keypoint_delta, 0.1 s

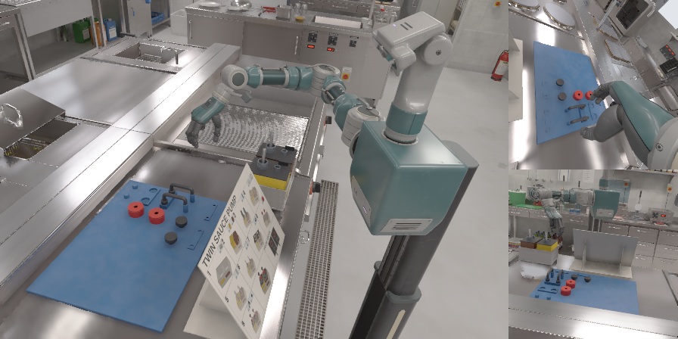R -110 617 1046, -3 100 -3, -81 -4 -59, 59, tips 15 10 125, 24 84 125, 6 84 125, -10 40 66, -21 39 59. Base. Camera 892, 5 57 82, 100 -8 0

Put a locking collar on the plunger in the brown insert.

R455521471509500499493501507t500500500i500500500m500500500r500500500l500500500 B500500500
